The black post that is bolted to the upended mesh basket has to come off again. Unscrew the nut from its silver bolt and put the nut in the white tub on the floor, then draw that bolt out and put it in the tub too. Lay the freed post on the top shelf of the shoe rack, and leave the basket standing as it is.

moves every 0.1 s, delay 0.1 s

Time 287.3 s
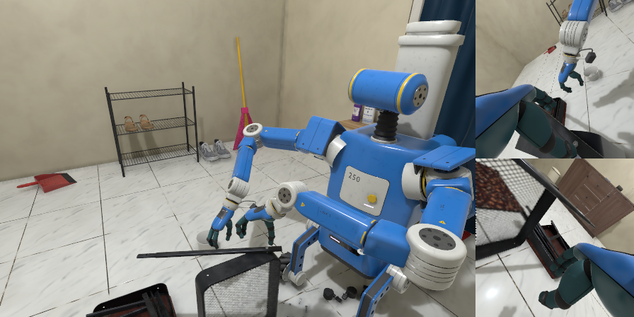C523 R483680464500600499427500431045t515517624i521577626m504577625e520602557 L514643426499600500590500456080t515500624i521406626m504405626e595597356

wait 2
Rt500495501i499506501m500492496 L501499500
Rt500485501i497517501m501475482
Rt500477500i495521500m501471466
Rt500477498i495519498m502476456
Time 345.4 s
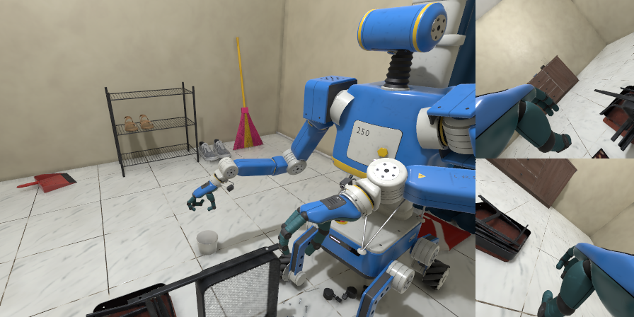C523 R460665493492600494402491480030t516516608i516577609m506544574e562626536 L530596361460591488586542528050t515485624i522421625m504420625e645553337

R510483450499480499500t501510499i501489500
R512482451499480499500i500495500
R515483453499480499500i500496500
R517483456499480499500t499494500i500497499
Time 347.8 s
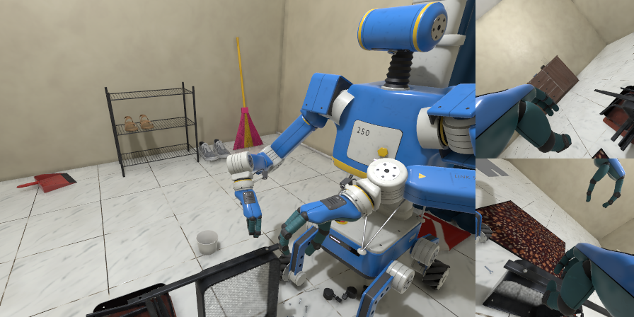C523 R512636422501600498524498403008t518530606i518564608m506544574e533615517 L530596361460591488586542528050t515485624i522421625m504420625e645553337

R520494498501486500500
R515496499501489500500
R510499500501492500500
R506513501
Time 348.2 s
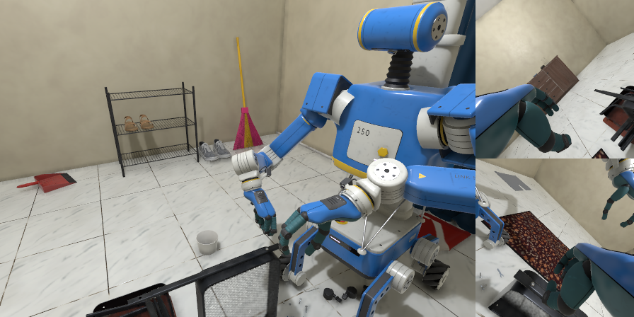C523 R520634422500600499543499410008t518530606i518564608m506544574e531613515 L530596361460591488586542528050t515485624i522421625m504420625e645553337

R503527501
R501534501
R500529500
R500517500
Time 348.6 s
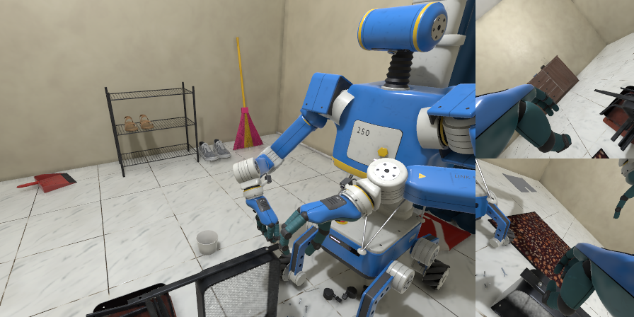C523 R521643422500600500546500411008t518530606i518564608m506544574e534615516 L530596361460591488586542528050t515485624i522421625m504420625e645553337

R500506500
hold
hold
hold
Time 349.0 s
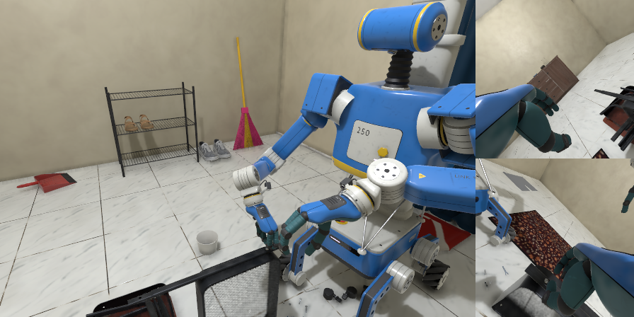C523 R521648422500600500546500411008t518530606i518564608m506544574e535616516 L530596361460591488586542528050t515485624i522421625m504420625e645553337

hold
R500499501500499500500
hold
R500498501
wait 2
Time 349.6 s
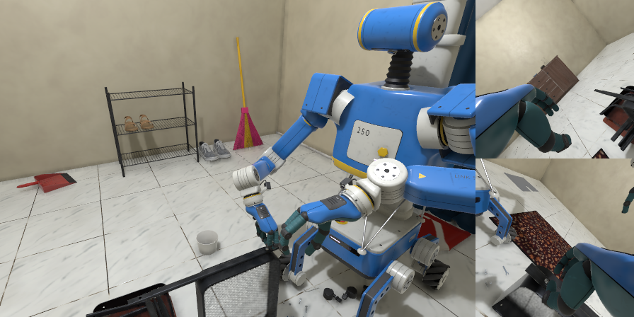C523 R521648422500600500547500412008t518530606i518564608m506544574e535616516 L530596361460591488586542528050t515485624i522421625m504420625e645553337

hold
R501505500
R502510499
R502513499e507506498
R501510500
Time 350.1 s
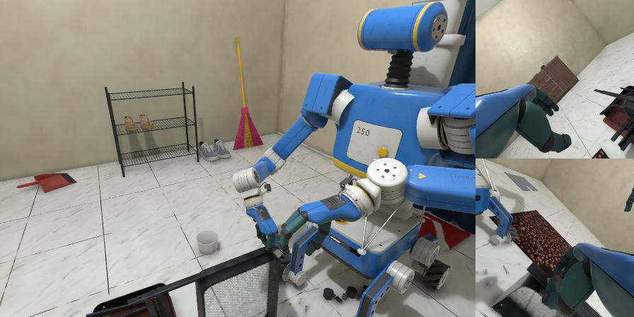C523 R522650422500600500547500412008t518530606i518564608m506544574e536617516 L530596361460591488586542528050t515485624i522421625m504420625e645553337

R500507500
R500504500
R500503500
R501502500
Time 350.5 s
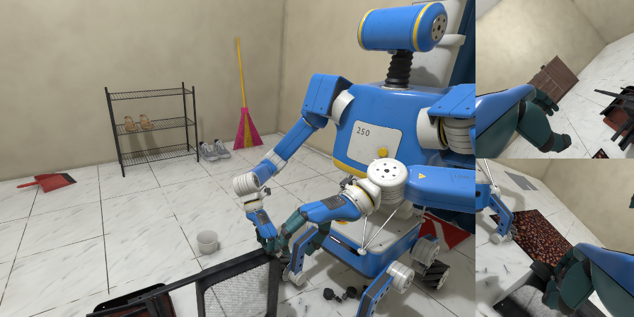C523 R522653421500600500547500412008t518530606i518564608m506544574e537618516 L530596361460591488586542528050t515485624i522421625m504420625e645553337

hold
hold
R500499501
hold
hold
Rt500505500i500495500
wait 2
Rt500501498i500498498
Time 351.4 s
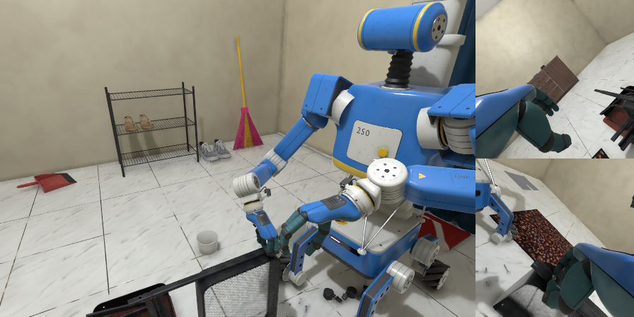C523 R522654421500600500547500412006t517531607i518563609m506543574e537618516 L530596361460591488586542528050t515485624i522421625m504420625e645553337

Rt501503497i501496497m500500497
hold
Rt501504498m500500497
Rm500500497
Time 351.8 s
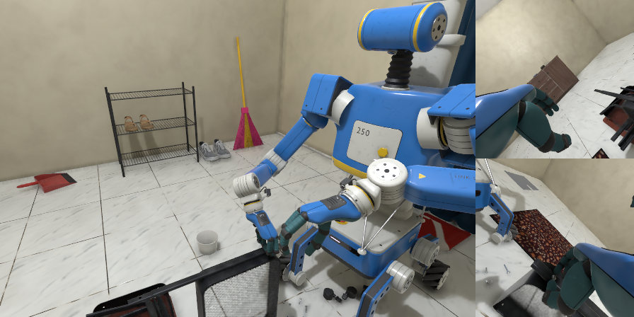C523 R522654421500600500547500412007t518531606i518562608m506544572e537618516 L530596361460591488586542528050t515485624i522421625m504420625e645553337

hold
Rm500500497
hold
Rm500500497
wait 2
Rm500501498
hold
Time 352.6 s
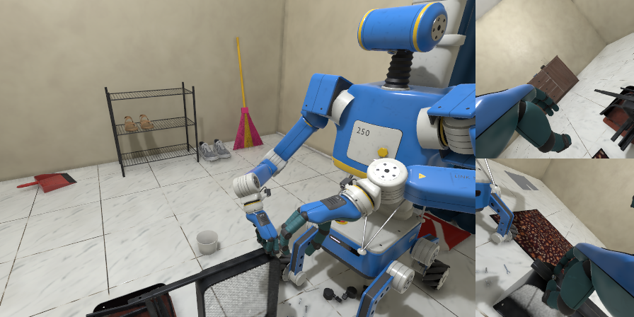C523 R522654421500600500547500412007t518531606i518562608m506544565e537618516 L530596361460591488586542528050t515485624i522421625m504420625e645553337

hold
hold
R501497500
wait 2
R500498501
hold
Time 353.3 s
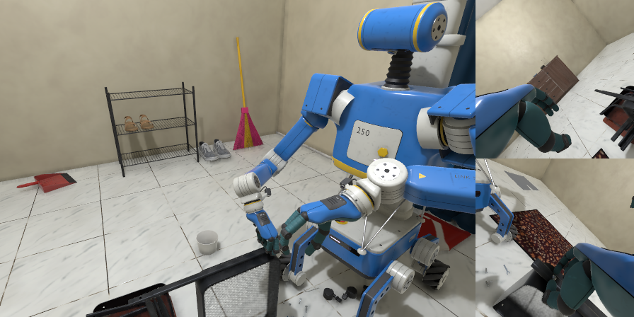C523 R522654421500600500547500412007t518531606i518562608m506545565e537618516 L530596361460591488586542528050t515485624i522421625m504420625e645553337

hold
hold
hold
Rt500502499i500498499
Rt501500500i500499500
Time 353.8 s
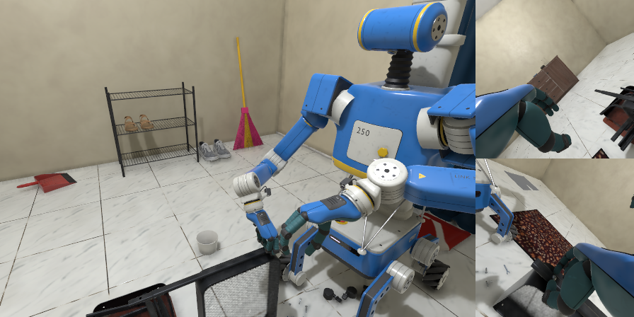C523 R522653421500600500547500412007t518531606i518562608m506545565e537618516 L530596361460591488586542528050t515485624i522421625m504420625e645553337

R500499500t500498500i500502500
hold
Rm500500501
Rm500499505
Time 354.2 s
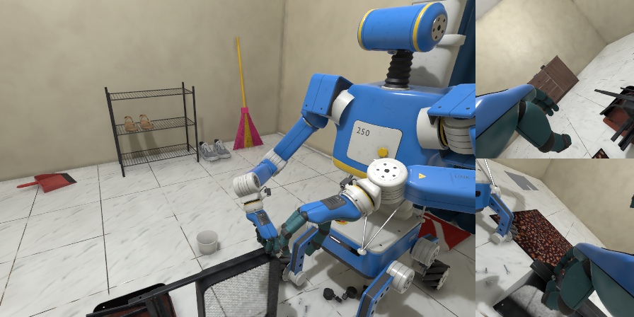C523 R522654421500600500547500412010t518530606i518564608m506545565e537618516 L530596361460591488586542528050t515485624i522421625m504420625e645553337

Rm500500506
Rm500500506
Rm500500505
hold
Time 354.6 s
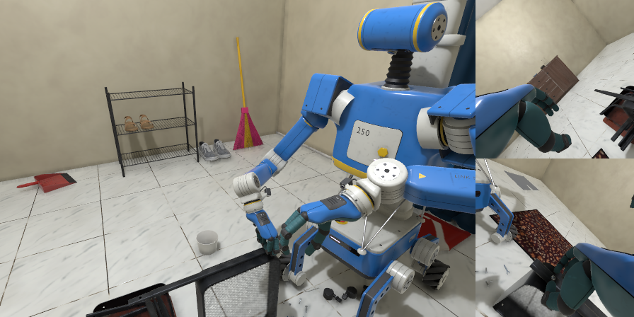C523 R522653421500600500547500412010t518529606i518564608m506544571e537618516 L530596361460591488586542528050t515485624i522421625m504420625e645553337

R500498501
Rm500500501
Rm500500501
Rt499505500i500495500
hold
Rt500504500i501495500
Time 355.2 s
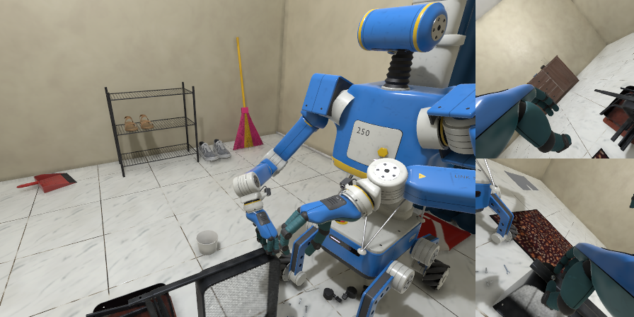C523 R522653421500600500547500412007t518531606i518562608m506544574e537618516 L530596361460591488586542528050t515485624i522421625m504420625e645553337

Rt501502500i501495500
Rt500501500i500495500
Rt500502500i500495500
Rt500499500i501495500
